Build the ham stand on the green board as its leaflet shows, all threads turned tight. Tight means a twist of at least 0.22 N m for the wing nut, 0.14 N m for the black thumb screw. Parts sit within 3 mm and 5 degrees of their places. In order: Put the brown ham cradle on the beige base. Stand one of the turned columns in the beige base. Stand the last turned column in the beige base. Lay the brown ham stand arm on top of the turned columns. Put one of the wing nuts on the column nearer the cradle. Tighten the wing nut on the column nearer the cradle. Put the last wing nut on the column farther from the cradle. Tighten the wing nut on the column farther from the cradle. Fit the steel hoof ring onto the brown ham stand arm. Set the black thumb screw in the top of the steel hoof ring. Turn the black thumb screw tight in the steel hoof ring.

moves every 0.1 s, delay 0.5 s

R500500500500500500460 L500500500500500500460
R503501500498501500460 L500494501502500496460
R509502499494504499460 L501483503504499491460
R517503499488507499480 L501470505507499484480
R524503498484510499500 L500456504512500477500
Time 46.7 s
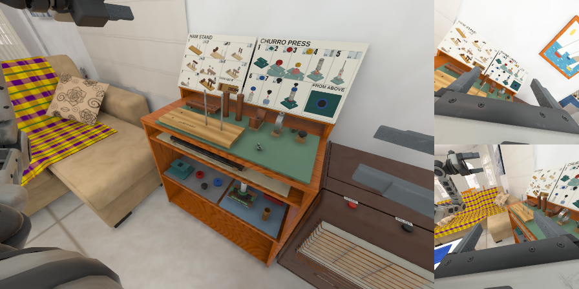C539 R553538292432507573574498568110e606586204 L471496344556507582578461450110e399551306

R529505498480513498500 L500448500516502473500e524511518
R532506497479516498500 L500444494518505472500e531513522
R534506497479517498500 L502444485521510474500e537514522
R534506496479518498500 L504447476524514477500e540514520
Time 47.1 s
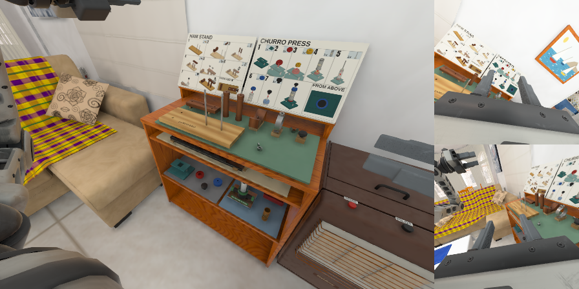C539 R556539292435512575576502565050e607585203 L471491345556498583574456449050e400551307

R534506496480520498500 L509454467525517482500
R535505495482521498500 L515464458526521488500
R535504495483521498500 L523478453525523496500
R535504494484522498500 L530493451524524504500
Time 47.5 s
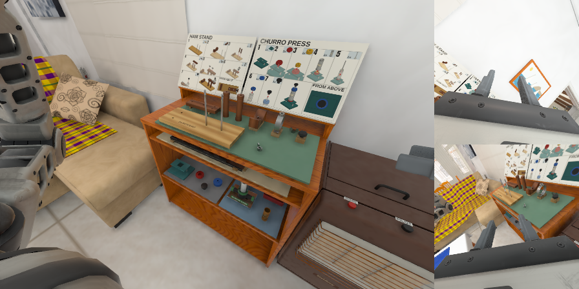C539 R569541291452536580588517545050e616572198 L471468344552458575551445434050e409554313

R529503495487518498500 L527504460518520508500e465486486
R518502497492512498500 L517509477510513508500e465484484
R511502498495508498500 L514510487506508508500e464480482
R510502498496507499500 L515509489505506507500e459469477
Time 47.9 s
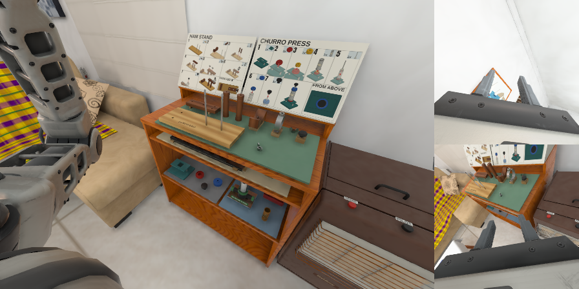C539 R584543289477560576597523511050e622557197 L476450329554425538517466407050e423559320

R510501498496507499500 L514509489505505507500e454452467
R510501498496507499500 L510510491504505507500e459455466
R511501498496507499500 L508511492503505507500
R515501498494510498500 L514518491504506511500
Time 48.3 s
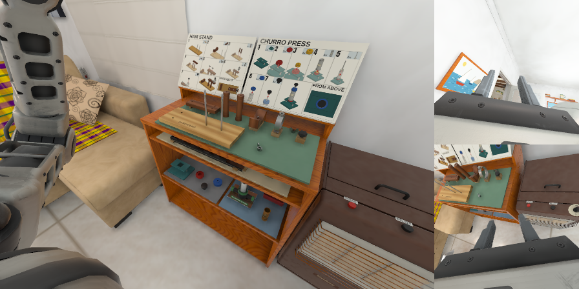C539 R594545287496573568597520484050e624550200 L486452315567426505495488401050e413555316

R519502497493513497500 L520527492504507516500
R521502496493515497500e502488505 L521531493503507518500
R523502495493516496500e502483502 L522537495502505521500
R524501494493517496500e502484502 L523544500501503524500
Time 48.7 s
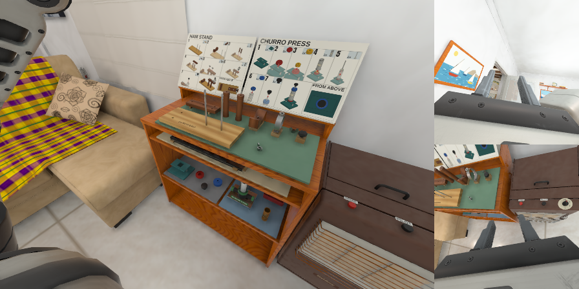C539 R599545286505577564595517473050e625549202 L491456310574433495488494401050e396538304

R522501495494516496500e501485504 L521550506499501527500
R518501496495513496500e501488503 L518554512498499529500
R511501497497508497500e501492500 L514556517496495529500
R504500499499503499500 L508556522495492529500
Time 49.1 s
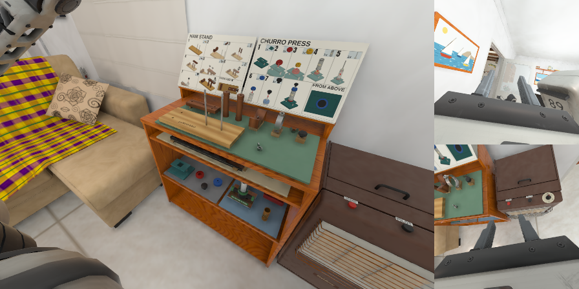C539 R607546284519582553588510453050e625546206 L499467307586452484479496402050e393532300

R501500500 L502554526494489528500
L496552530493486528500
R500500500500500500500 L491551532492484527500
L485548534493482525500e502494501
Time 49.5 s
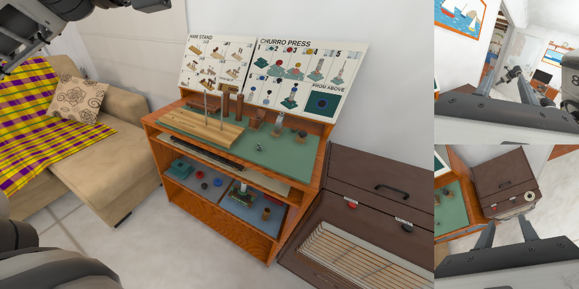C539 R616547282535585540575500434050e626539206 L508492311599495485485485402050e393529301

L479544536493479523500
L474540536493477522500
L469537535493475522500
L464533534494472521500
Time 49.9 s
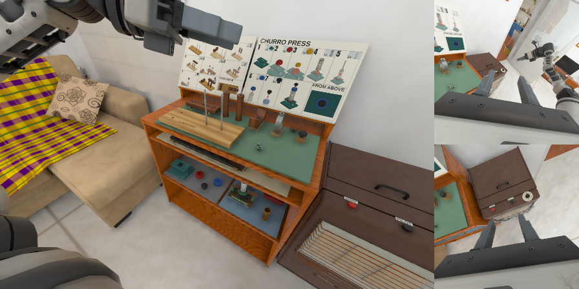C539 R617547282535585540575500434050e626539207 L508512321595530500508475404050e394528302

L460529533495470519500
L456524531496469517500
L456519527497470515500
L459513521498472513500
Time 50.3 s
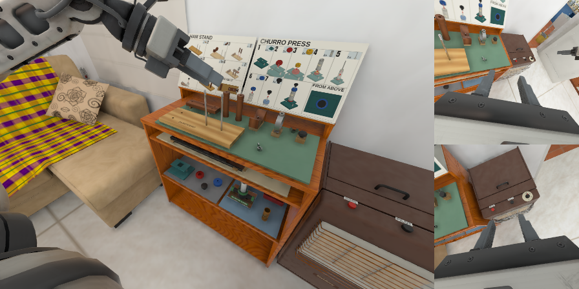C539 R617547282535585540575500434050e626539206 L498531337576562522546474415050e394526302

L464508516499476510500e502496501
L472505511500481508500e501495500
L481503507500487505500
L491501503500494502500
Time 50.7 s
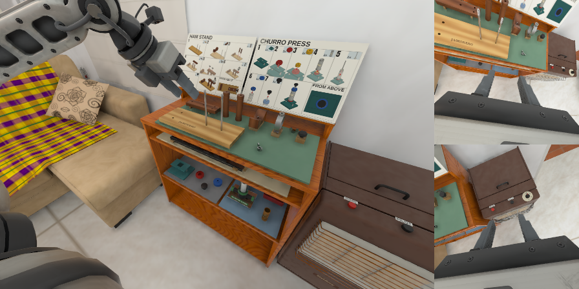C539 R617547282535585540575500434050e626539206 L480543351541580543583487446050e395526303

hold
hold
hold
hold
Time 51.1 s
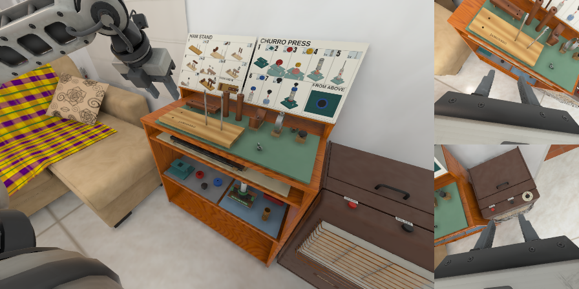C539 R617546282535585540575500434050e626539207 L466546357513585551597499477050e396524303

hold
B500500505
B500500515
B500500526
R499500501 B500500537
L499500500 B500500547
B500500556
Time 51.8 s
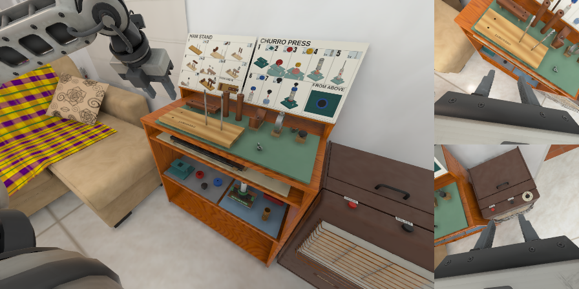C539 R617546282535585540575500434050e626539207 L465546358511585552598500480050e396524303

L499500500 B500500564
R500500501 B500500570
L499500500500499500500 B500500574
B500500577
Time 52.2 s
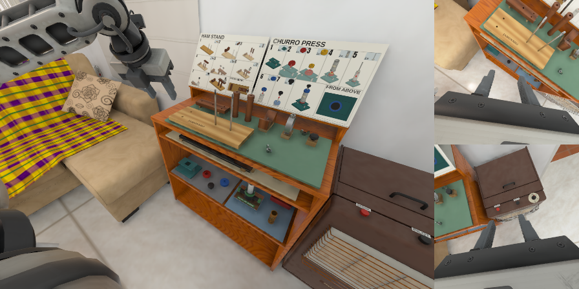C539 R616546282535585540575500434050e626539207 L465546358511585552598500480050e396524303

B500500578
B500500577
B500500575
B500500571
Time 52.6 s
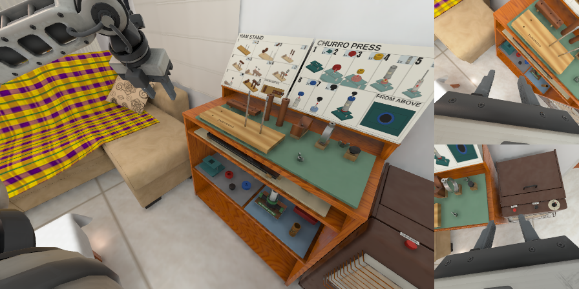C539 R616546282535585540575500434050e626539211 L465546358511585552598500480050e393524300

B500500565
B500500558
L501500500 B500500550
R500500499 B500500540
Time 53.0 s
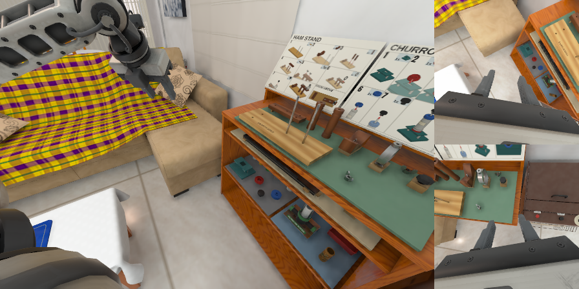C539 R616546282535585539575500434050e626539211 L464546358511585552598499480050e394524300

B500500529
L501500500 B500500518
R501500499 B501500508
L501500500500501501500 B507500503
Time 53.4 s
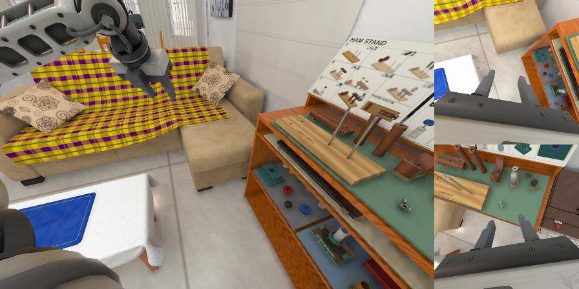C539 R616546282535585539575500434050e626539210 L464546358511585552598499480050e394524302

B519500504
L501501501500500500500 B532500507
B544500510
B554501512
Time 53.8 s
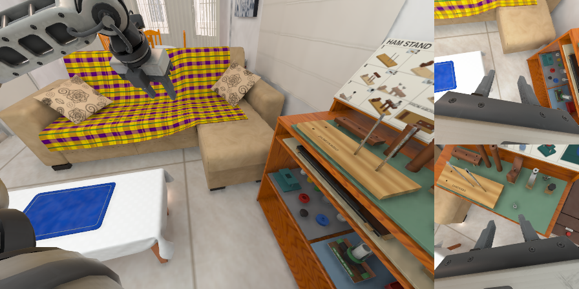C539 R616546282535585539575500434050e626539207 L465546358511585552598499480050e396524303

B560501513
B562501514
B562501514
B558501513
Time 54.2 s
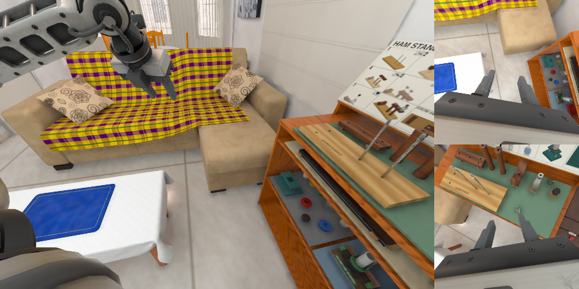C539 R617546282535585540575500434050e626539207 L465546358511585552598500480050e396524304

B551500511
B542500509
B531500507
B518500504
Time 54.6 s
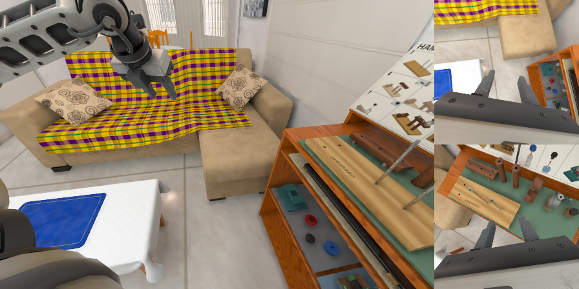C539 R617546282535585540575500434050e626539207 L465546358511585552598500480050e396524303

B506500500
B500500493
B501500483
B504500473
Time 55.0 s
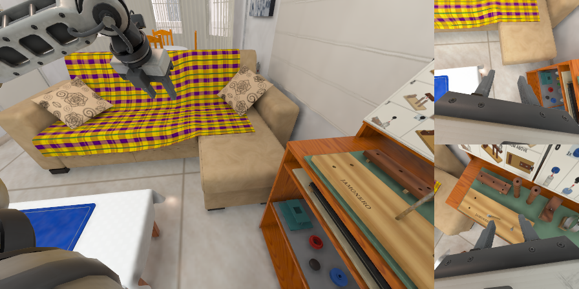C539 R617546282535585539575500434050e625539207 L465546358511585552598500480050e396524303

R501501500 L502501501 B506500463
B507500454
B508500446
R501500499 B509500439
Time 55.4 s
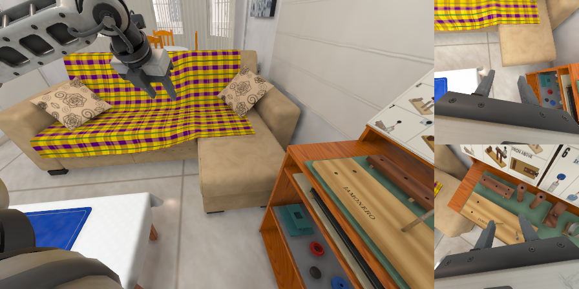C539 R617546282535585540575500434050e626539207 L465546358511585552598500480050e396524304

L501500501 B510499433
B511499428
B511499424
B511499421
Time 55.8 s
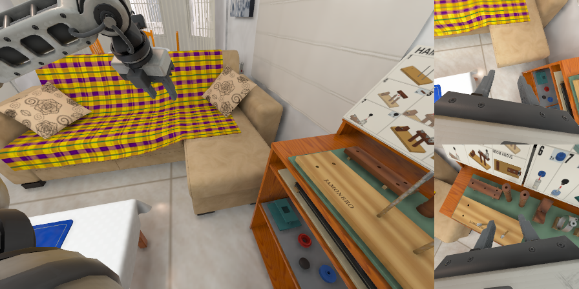C539 R617546282535585540575500434050e626539206 L465546358511585552598500480050e396524304

B511499420
B511499420
B511499421
B511500424
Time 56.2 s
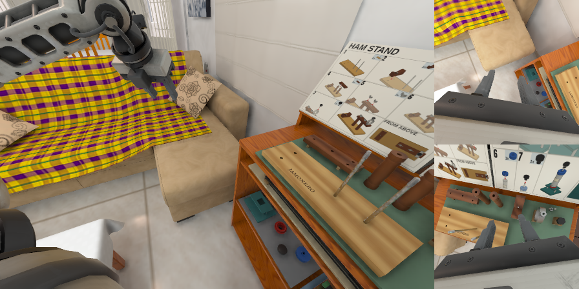C539 R617546281535585540575500434050e625539203 L466546358511585552598500480050e399524307

B511500428
B510499433
B509499439
L500499499 B507500445
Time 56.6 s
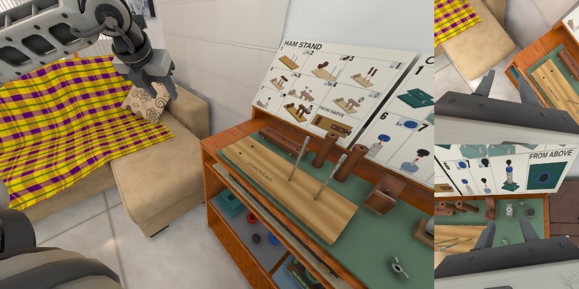C539 R617546281535585540575500434050e626539206 L465546358511585552598500480050e397524304

B506500453
B505500463
R500500501 L499500500 B504500472
R499500501 B503500482
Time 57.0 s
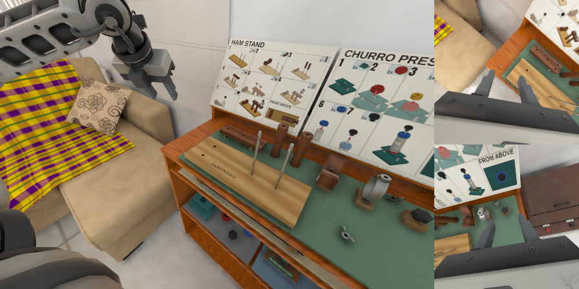C539 R617546281535585540575500434050e626539206 L466546358511585552598500480050e397524304

B502500492
R499500501 L499500500
hold
hold
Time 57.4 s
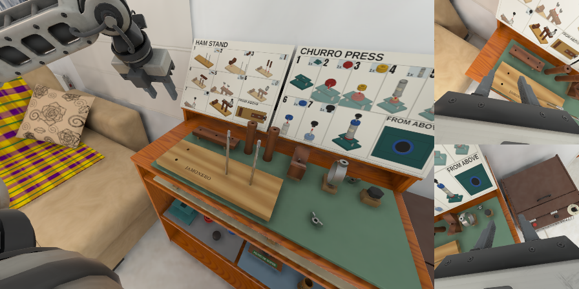C539 R617546282535585540575500434050e626539206 L465546358511585552598500480050e396524304

hold
L509500497500501500516
L520500493
L533500488499502501500
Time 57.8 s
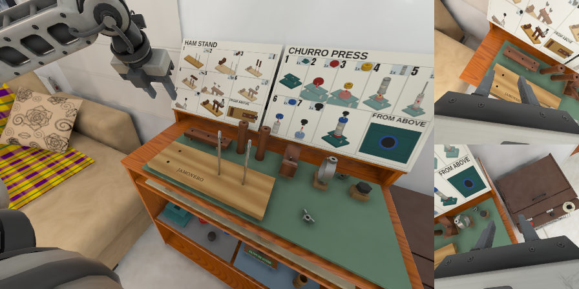C539 R616546282535585540575500434050e626539207 L465546358511585552598500480050e396524304

L542500485498503501500
L548500483499504500500
L551500482499504500500e535478520
L552501481499504500500
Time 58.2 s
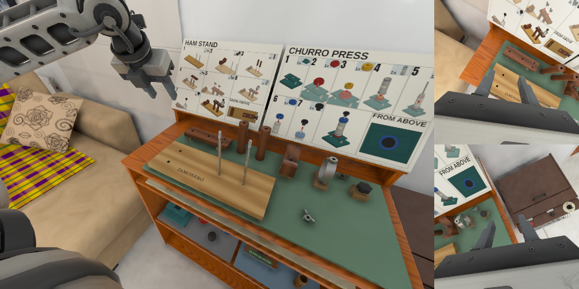C539 R616546282535585540575500434050e626539207 L466546358511585552598500479052e397524304

L552500482499504500500
L552502483498505500500
L552505484498505500500
L552511486499505501500e548489510
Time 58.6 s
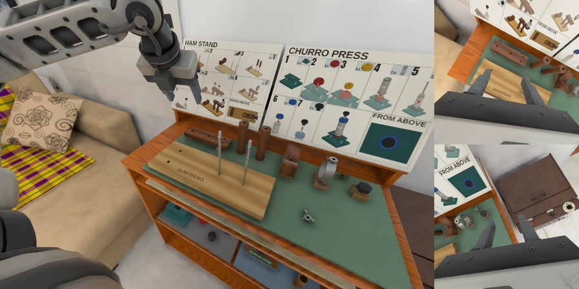C539 R616546282535585540575500434050e626539207 L483546351512586550597500475066e407517312

L551517489499505500500
L548524493499505500500
L545529497499504500500
L542534501499504500500
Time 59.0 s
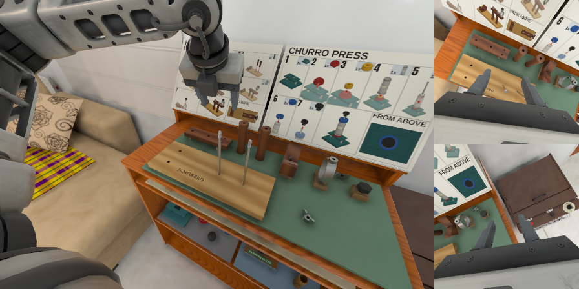C539 R616546282535585540575500434050e626539207 L509547342515587547595501468066e432508322

L538538504499505500500
L536541506499505500500
L535541506499504500500
L533539506500504499500
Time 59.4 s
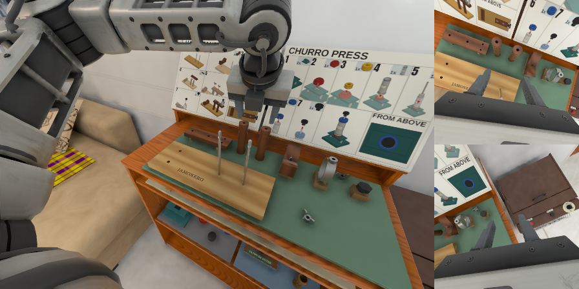C539 R616546282535585540575500434050e626539207 L528554338517588545593501463066e447507324

L530535506500504499500
L523527505500503500500
L515518504500502500500
L507509502
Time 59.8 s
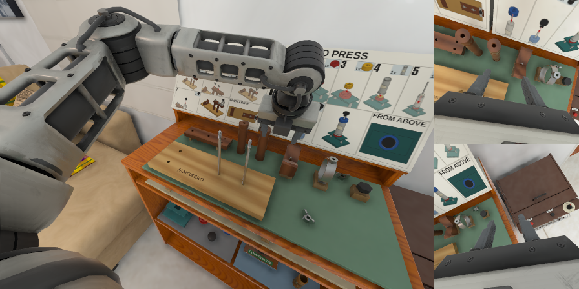C539 R616546282535585540575500434050e626539207 L545570339519589542590501457066e464515326

L501503501
hold
hold
hold
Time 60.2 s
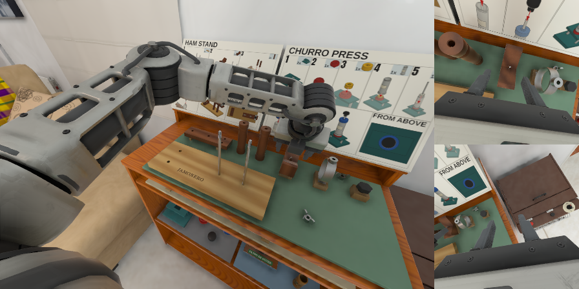C539 R616546282535585540575500434050e626539207 L559585341521589540588500452066e476524325

hold
L501507504
L503514507e504504499
L504521509
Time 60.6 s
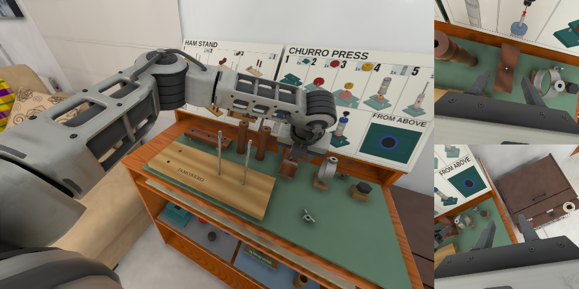C539 R616546282535585540575500434050e626539207 L560587341522589540587500452066e477526325

L504522510
L504520508
L503515506
L502508504
hold
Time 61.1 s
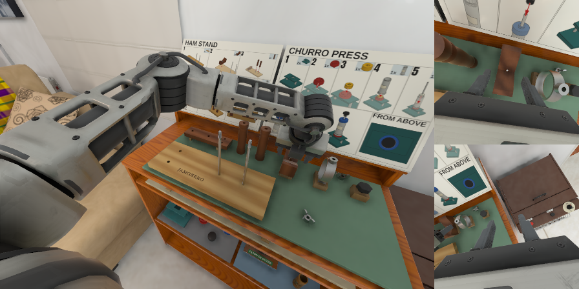C539 R616546282535585540575500434050e626539207 L561590343522589540588500452066e478527325

hold
hold
L500500500500500500460
L500500500500500500460
